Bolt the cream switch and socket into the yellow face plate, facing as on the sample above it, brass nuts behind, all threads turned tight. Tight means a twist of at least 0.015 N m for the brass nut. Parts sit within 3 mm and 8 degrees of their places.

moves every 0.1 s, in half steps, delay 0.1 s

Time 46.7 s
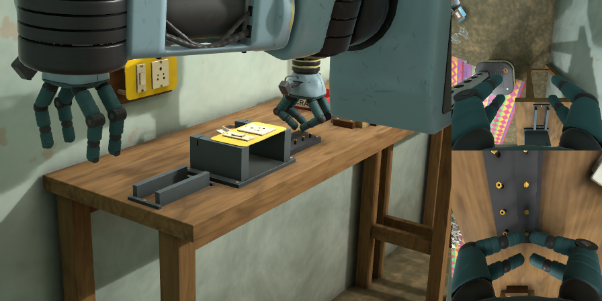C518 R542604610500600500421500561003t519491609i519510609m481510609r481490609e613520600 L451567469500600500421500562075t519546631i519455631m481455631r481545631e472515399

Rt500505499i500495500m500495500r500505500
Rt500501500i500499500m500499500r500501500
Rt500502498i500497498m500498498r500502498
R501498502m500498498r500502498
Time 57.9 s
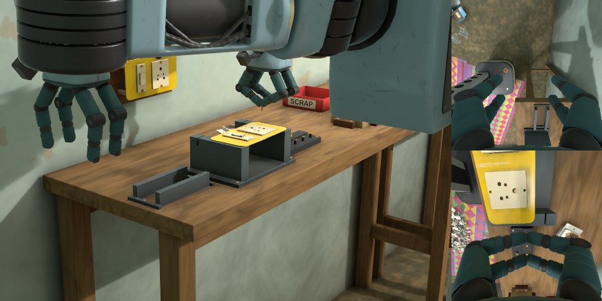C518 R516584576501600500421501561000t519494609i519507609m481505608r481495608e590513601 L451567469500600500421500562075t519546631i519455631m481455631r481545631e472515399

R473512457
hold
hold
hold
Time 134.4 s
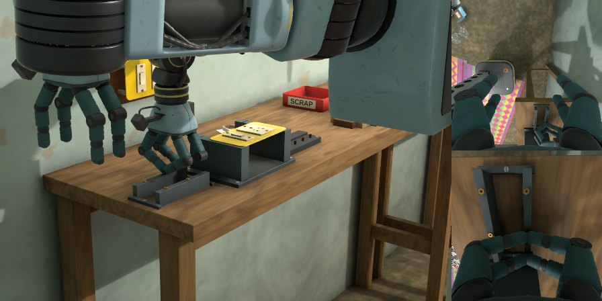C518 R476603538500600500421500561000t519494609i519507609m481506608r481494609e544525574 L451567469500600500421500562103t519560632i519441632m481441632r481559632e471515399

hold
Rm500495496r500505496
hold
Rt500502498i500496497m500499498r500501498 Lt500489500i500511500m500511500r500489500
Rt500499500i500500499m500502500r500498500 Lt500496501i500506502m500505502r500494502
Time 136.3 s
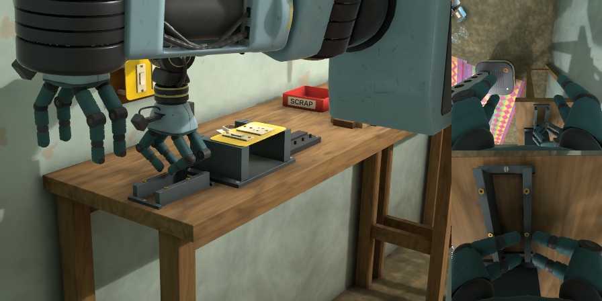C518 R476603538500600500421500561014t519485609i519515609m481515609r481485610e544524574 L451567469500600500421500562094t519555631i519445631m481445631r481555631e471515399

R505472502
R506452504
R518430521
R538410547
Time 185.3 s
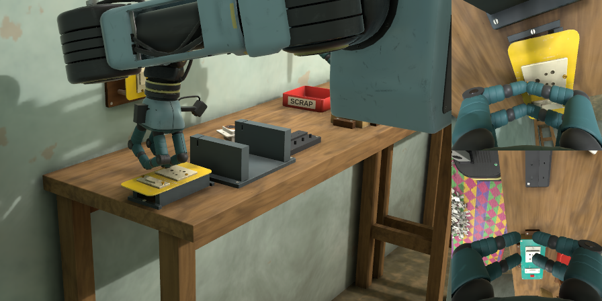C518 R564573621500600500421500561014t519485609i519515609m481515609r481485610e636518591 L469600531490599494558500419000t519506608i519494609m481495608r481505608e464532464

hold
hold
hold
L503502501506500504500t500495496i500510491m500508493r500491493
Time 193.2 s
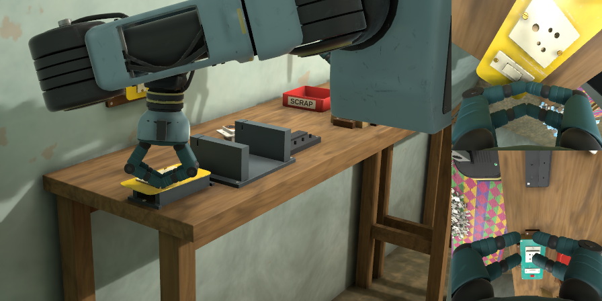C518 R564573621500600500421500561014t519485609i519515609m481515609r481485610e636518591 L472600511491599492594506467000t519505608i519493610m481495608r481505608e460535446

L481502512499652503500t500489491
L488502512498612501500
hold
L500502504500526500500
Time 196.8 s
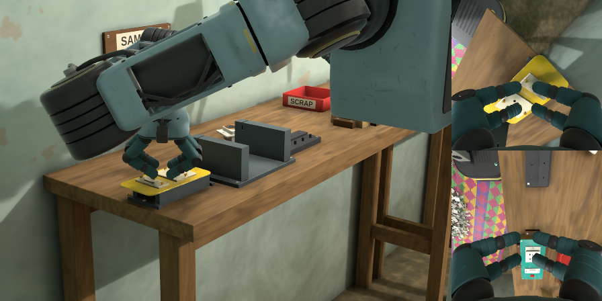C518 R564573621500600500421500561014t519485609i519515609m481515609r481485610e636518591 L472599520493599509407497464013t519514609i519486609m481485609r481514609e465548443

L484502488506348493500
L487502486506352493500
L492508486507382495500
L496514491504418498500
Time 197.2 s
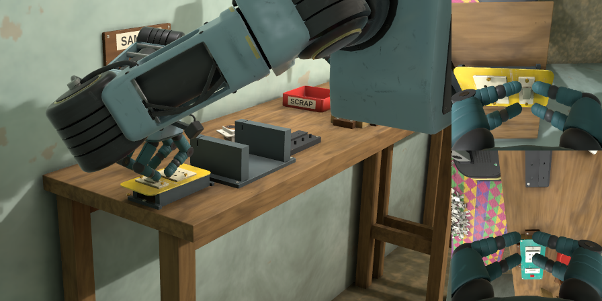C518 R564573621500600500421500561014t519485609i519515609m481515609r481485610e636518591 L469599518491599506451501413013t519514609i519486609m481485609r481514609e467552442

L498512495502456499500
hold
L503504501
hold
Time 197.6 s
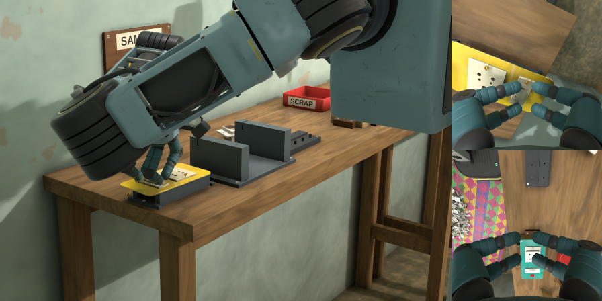C518 R564573621500600500421500561014t519485609i519515609m481515609r481485610e636518591 L469600517490599505469502405013t519514609i519486609m481485609r481514609e467553442

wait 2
Lt500495500i500505500m500505500r500495500
L503502501501498502500
Lm500505500
Lt500495500i500505500m500505500r500495500
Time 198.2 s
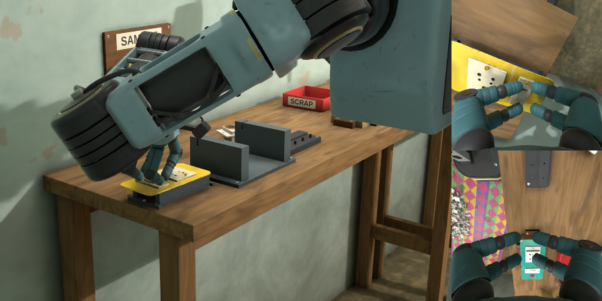C518 R564573621500600500421500561014t519485609i519515609m481515609r481485610e636518591 L469600517490599506469502405005t519510609i519489609m481489609r481511609e468553442

L502500499500500500500t500495500i500505500m500505500r500495500
Li500505500m500505500r500495500
L503502501t500499500i500502499m500502499r500498499
L503502503500508500500t500498499i500503498m500503498r500497498
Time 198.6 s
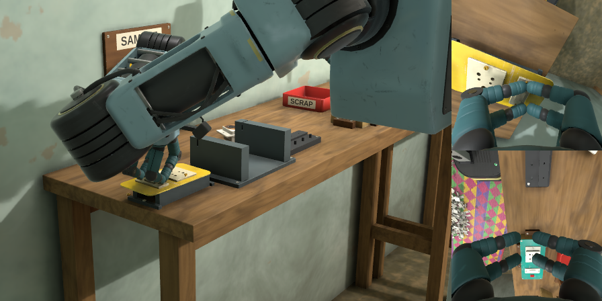C518 R564573621500600500421500561014t519485609i519515609m481515609r481485610e636518591 L469600517490599506470502405000t519506609i519493609m481493610r481507609e467553441

L508502509496550502500
L513502514495598504500
L517502519493634505500
L521502517492650508500t500494496i500509494m500509494r500491494
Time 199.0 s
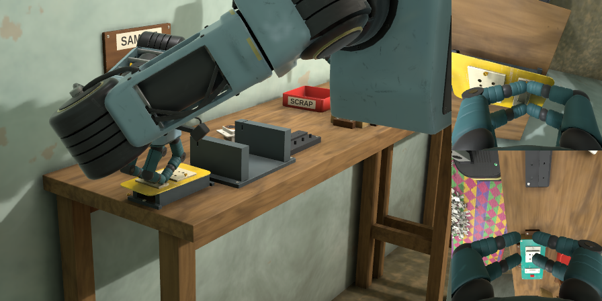C518 R564573621500600500421500561014t519485609i519515609m481515609r481485610e636518591 L470600518491599508433500425000t519506609i519493609m481494609r481506609e466551442

L523502514495656509500t500491492i500515488m500515488r500486488
L527502508497658508500t500489490i500517484m500517484r500484485
L528502503499660507500m500516485
L527502497501660506500r500484485e486466463
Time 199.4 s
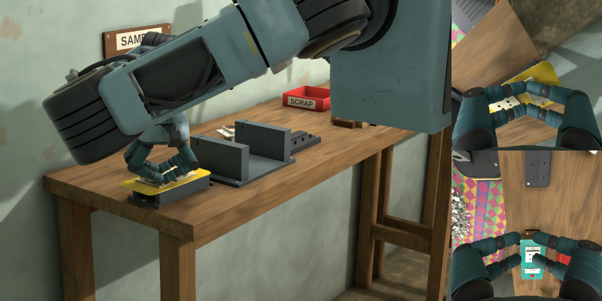C518 R564573621500600500421500561014t519485609i519515609m481515609r481485610e636518591 L473600520494599511400495492000t519506609i519494609m481495608r481505608e465548442

L525502493502660504500
L523502488500660500500
L519502483497660499500
L515502480497660497500
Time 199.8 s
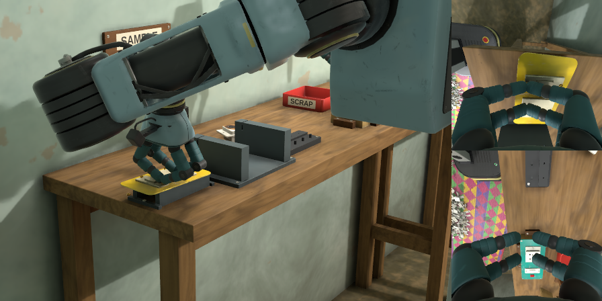C518 R564573621500600500421500561014t519485609i519515609m481515609r481485610e636518591 L477600518505599511440494579000t519506609i519493609m481495608r481505608e463543440

L510502478495660498500
L506502478493660499500
L500502476491660500500
L495502478490660502500
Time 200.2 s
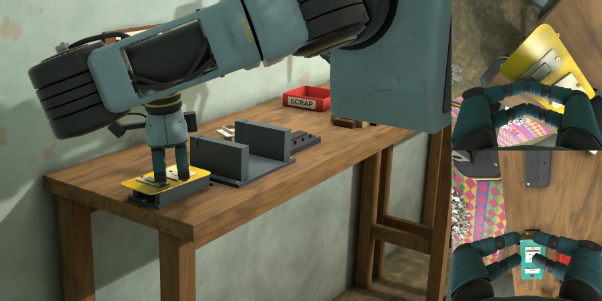C518 R564573621500600500421500561014t519485609i519515609m481515609r481485610e636518591 L478601514511599500524497597000t519506608i519493609m481495608r481505608e462540442

L489502481491660504500
L485500485492660508500
L482502488493660510500
L480502494495660509500t500489491i500518482
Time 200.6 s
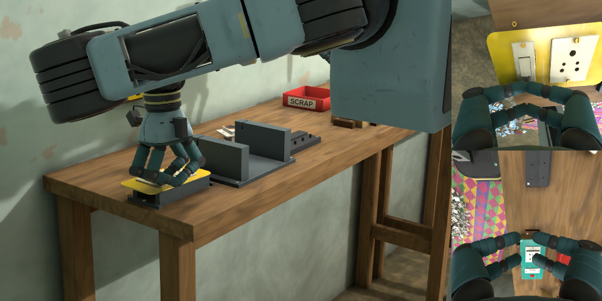C518 R564573621500600500421500561014t519485609i519515609m481515609r481485610e636518591 L476601511502599489590503543000t519506608i519493610m481495608r481505608e461537446

L478500499497660508500
L477500503499660507500
L480502509500660504500
L481502512501652502500
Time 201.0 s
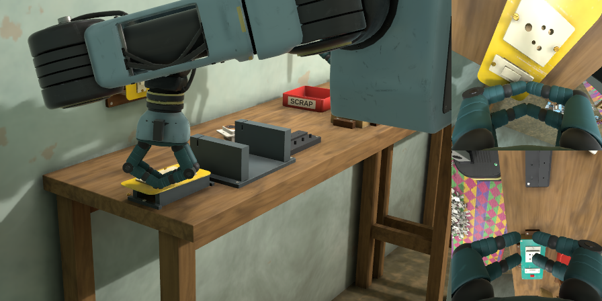C518 R564573621500600500421500561014t519485609i519515609m481515609r481485610e636518591 L471601511489599493590507457000t519505608i519493610m481495608r481505608e460534445

L488502512500612500500
hold
hold
hold
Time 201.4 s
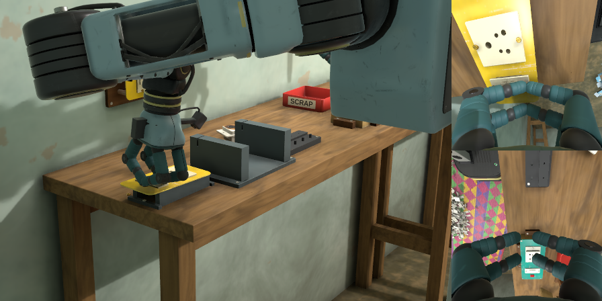C518 R564573621500600500421500561014t519485609i519515609m481515609r481485610e636518591 L470601512487599499560507420000t519505608i519493610m481495608r481505608e459532444

hold
hold
hold
L503500501488500492500t500492494i500515486m500512489r500488489
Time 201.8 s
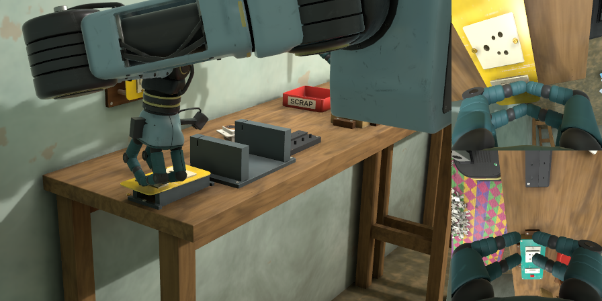C518 R564573621500600500421500561014t519485609i519515609m481515609r481485610e636518591 L470601512487599499559507420000t519505608i519493610m481495608r481505608e459532444

L503498501478498484500t500497498i500505496m500504497r500496497
L504494500478486484500t500501500i500499500m500499500r500501500
L505488498486464489500t500503500i500496500m500497500r500503500
L512486493496426495500t500508500i500492500m500492500r500508500
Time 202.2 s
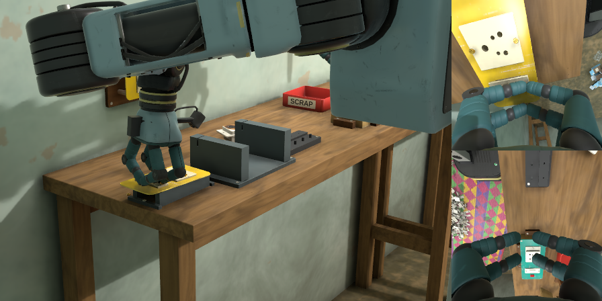C518 R564573621500600500421500561014t519485609i519515609m481515609r481485610e636518591 L470600512494599489562495422000t519506609i519493609m481494609r481506609e460532448

L518486490500388500500e496498467
L521488493501362502500m500494500
L520490500501350502500
L518494507498346501500t500501500m500498500
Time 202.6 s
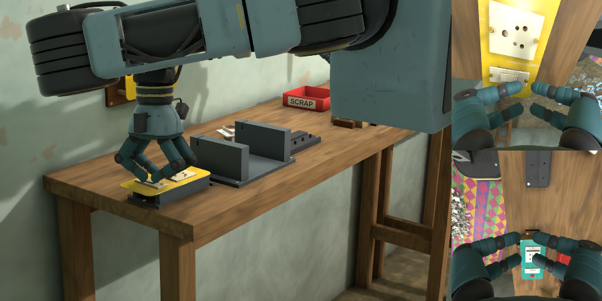C518 R564573621500600500421500561014t519485609i519515609m481515609r481485610e636518591 L473597511504599488598494481012t519514609i519486610m481487609r481513609e460532446

L518498512498346501500
L516500517498346501500
L512500523499344503500
L509502526499344503500
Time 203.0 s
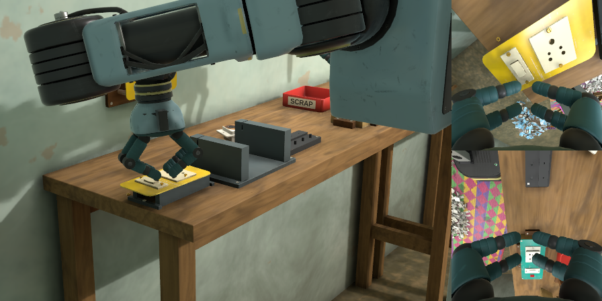C518 R564573621500600500421500561014t519485609i519515609m481515609r481485610e636518591 L475597513510599493584495553013t519514609i519485610m481486609r481514609e460535444

L505500531498344501500
L501502532498344501500
L496500535498344501500e501506478
L489502535498344501500e500504480
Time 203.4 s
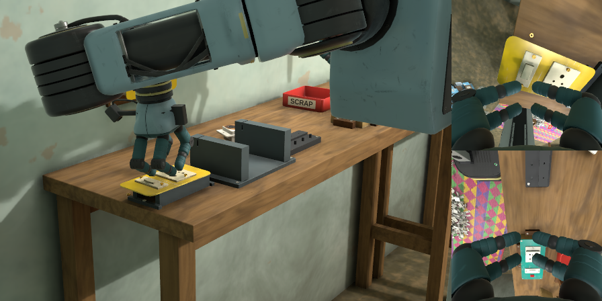C518 R564573621500600500421500561014t519485609i519515609m481515609r481485610e636518591 L475597518511599503503497600013t519514609i519485610m481485609r481514609e461537444

L485502535499344498500
L479502533499344498500
L476502530499344498500
L474502525499344498500
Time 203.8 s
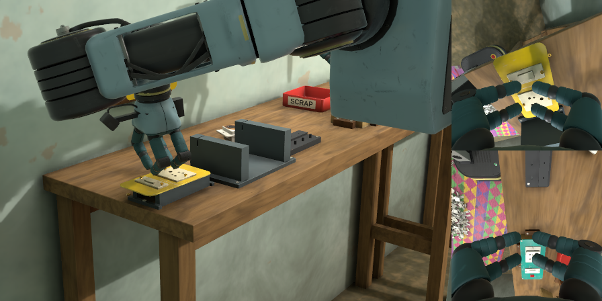C518 R564573621500600500421500561014t519485609i519515609m481515609r481485610e636518591 L472597523507599509433498575013t519514609i519485610m481485609r481514609e461538446

L469502520499344498500
L467502514500344500500
L467500510502344499500
L469500505502344499500
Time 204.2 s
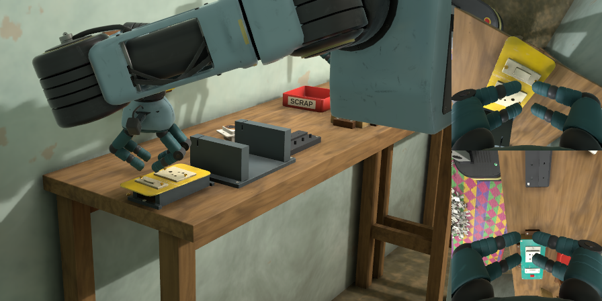C518 R564573621500600500421500561014t519485609i519515609m481515609r481485610e636518591 L466597526497599511401499487013t519514609i519485610m481485609r481514609e462541447

L470502500502344499500
L472502495502344499500
L477502493502352499500
L486502493502392499500e500504485
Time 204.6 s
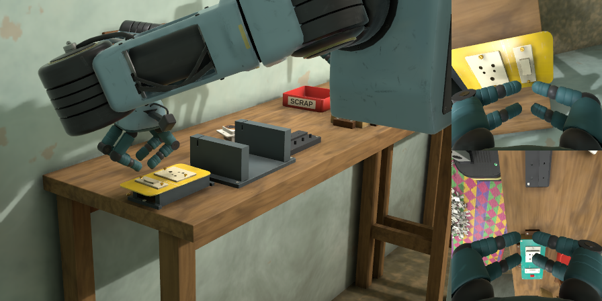C518 R564573621500600500421500561014t519485609i519515609m481515609r481485610e636518591 L461597526491599507437500422013t519514609i519485610m481485609r481514609e463544449

Le498500481
L499502498500474500500
hold
hold
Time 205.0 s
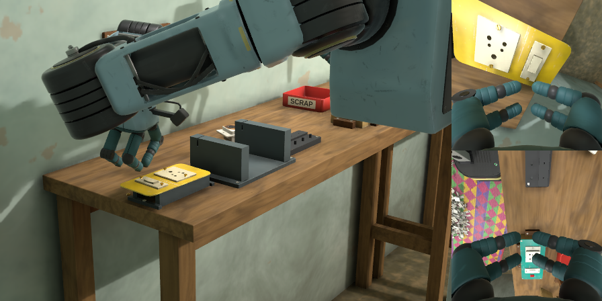C518 R564573621500600500421500561014t519485609i519515609m481515609r481485610e636518591 L459597525489599504469500405013t519514609i519485610m481485609r481514609e464544450

hold
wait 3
L503508501498502501500
L502516499496502502500
L502518499
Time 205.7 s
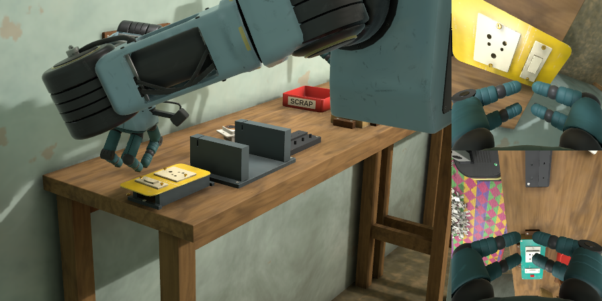C518 R564573621500600500421500561014t519485609i519515609m481515609r481485610e636518591 L459598525489599503469499405013t519514609i519485610m481485609r481514609e464544450

L500516500496500502500
L501510502
hold
L503504501
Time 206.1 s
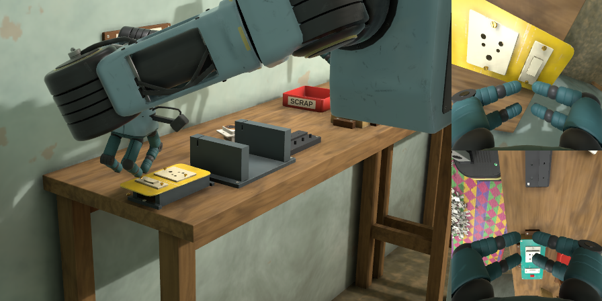C518 R564573621500600500421500561014t519485609i519515609m481515609r481485610e636518591 L459600524488599501469498405013t519514609i519485610m481485609r481514609e464544451

hold
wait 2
Lt500495500i500505499m500505500r500495500
hold
Li500505499m500505500
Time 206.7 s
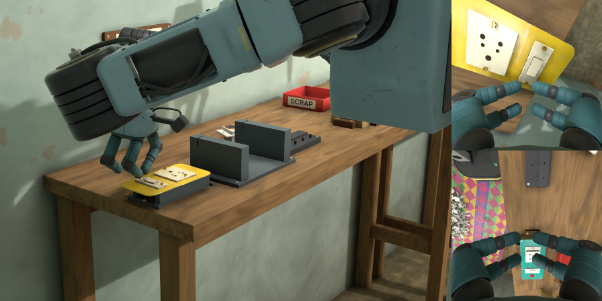C518 R564573621500600500421500561014t519485609i519515609m481515609r481485610e636518591 L459600524488599501469498405007t519511609i519488609m481488609r481511609e464545450

Lt500495500i500505500m500505500r500495500
Lt500495500i500505500m500505500r500495500
Lm500505500
Lt500499499i500501499m500502499r500499499
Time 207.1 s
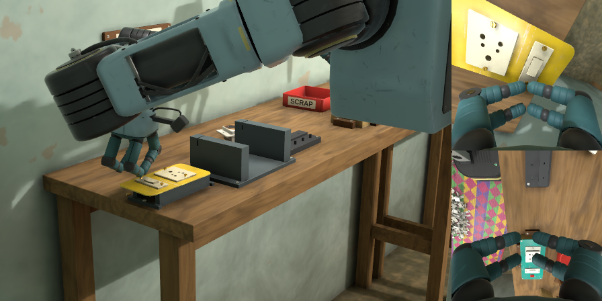C518 R564573621500600500421500561014t519485609i519515609m481515609r481485610e636518591 L459600524488599501469498405000t519506609i519493609m481493609r481507609e464545450

L503502503500508500500t500498499i500503498m500503498r500497498
L506502508504548498500r500497498
L511502515505596498500
L516502517507634495500
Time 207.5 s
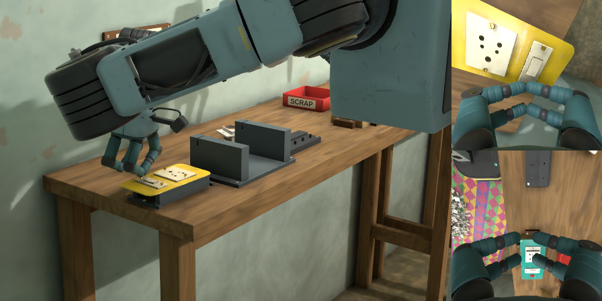C518 R564573621500600500421500561014t519485609i519515609m481515609r481485610e636518591 L460600525490599505450499414000t519506609i519493609m481493609r481506609e464544449

L521502517508650492500
L523500512505656491500
L526500508503658492500
L528500503501660493500
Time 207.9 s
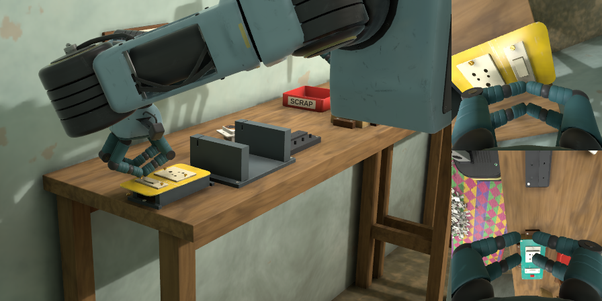C518 R564573621500600500421500561014t519485609i519515609m481515609r481485610e636518591 L463600527502599511402504481000t519506609i519493609m481493609r481506609e463542448

L528502499499660494500
L525502493500662496500t500499499r500498499
L523502488502660499500i500502499
L521502484503660501500m500502498
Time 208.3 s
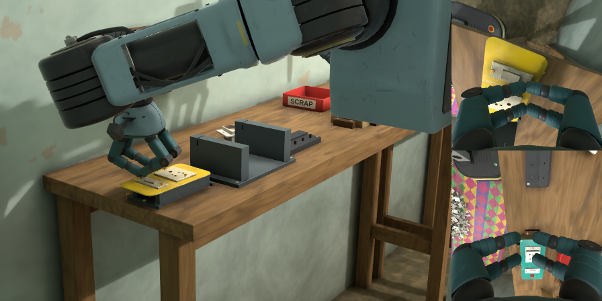C518 R564573621500600500421500561014t519485609i519515609m481515609r481485610e636518591 L467600527512599506417507555000t519506609i519493609m481493609r481506609e462540451

L515500480503660503500
L510500478505660502500t500500499
L505500476507660501500r500499499
L499502477508660499500
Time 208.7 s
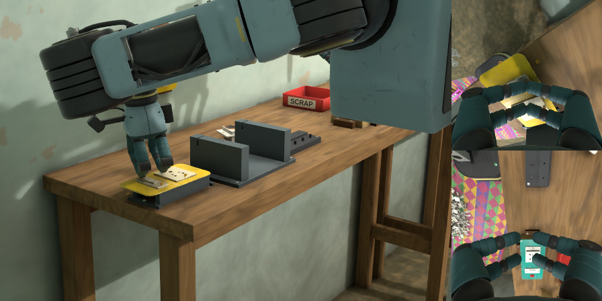C518 R564573621500600500421500561014t519485609i519515609m481515609r481485610e636518591 L469600523512599497490504599000t519506609i519493609m481493609r481506609e462538452

L494502476507660497500
L489502479507660495500
L486500482506660493500m500501499
L482500488505660491500
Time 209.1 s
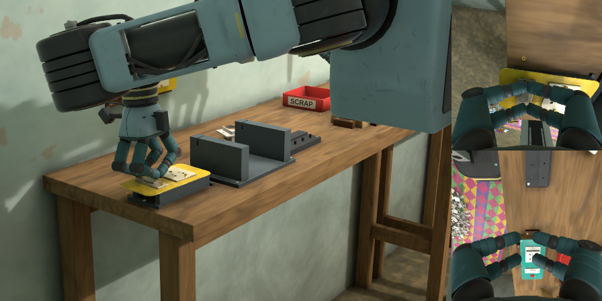C518 R564573621500600500421500561014t519485609i519515609m481515609r481485610e636518591 L467600519508599492579499562000t519507608i519493609m481493609r481507609e461536451

L480502494502660490500
L478502499501662493500
L477500503499662494500m500502499
L478500510498660496500
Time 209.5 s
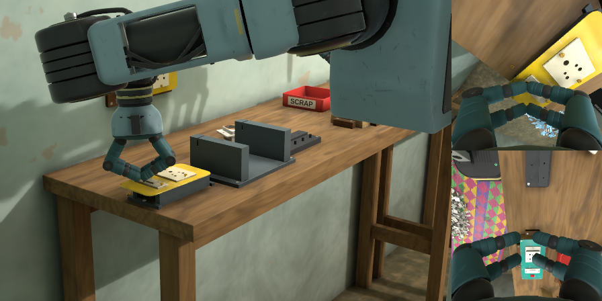C518 R564573621500600500421500561014t519485609i519515609m481515609r481485610e636518591 L464600518504599488599494488000t519507608i519493609m481493609r481506609e461534452

L481500512499652498500
L488500512500610500500r500498499
L495502509500564500500
hold
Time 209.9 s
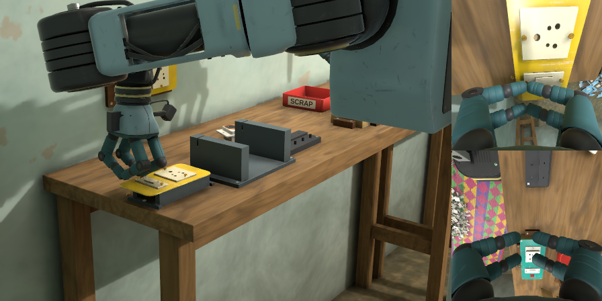C518 R564573621500600500421500561014t519485609i519515609m481515609r481485610e636518591 L460600520496599488562493422000t519507608i519493609m481493609r481506609e461532454

hold
hold
L503500501t500498500
Lt500499500
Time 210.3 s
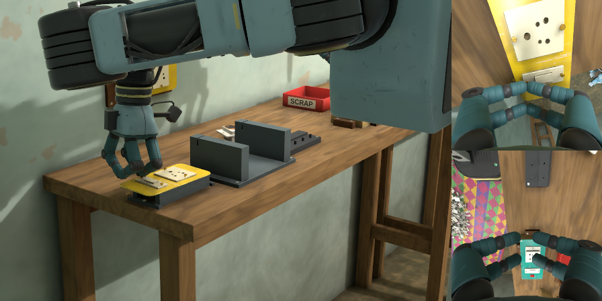C518 R564573621500600500421500561014t519485609i519515609m481515609r481485610e636518591 L460600520495599488559493419000t519507609i519493609m481493609r481506609e461532454

Lt500501500i500499499m500499499r500501499
L503498501501498502500t500506500i500495500m500495500r500506500
L504494498500484500500t500508500i500492500m500492500r500509500
L507488497498464501500
L512490493500426500500
L516494491500390500500r500501500e495502467
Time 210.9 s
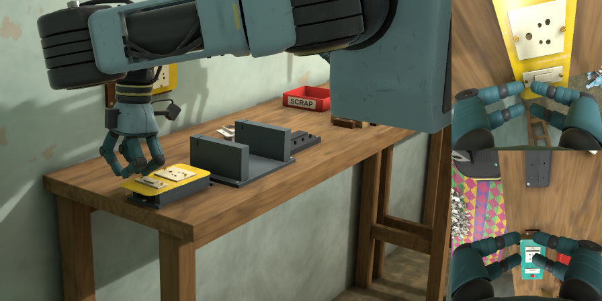C518 R564573621500600500421500561014t519485609i519515609m481515609r481485610e636518591 L460599519496599488568493427011t519514609i519486609m481486609r481514609e461532454

L522498490501366502500e495506463
L524500494499354503500e496508465
L526500500500350504500
L526502504499348507500
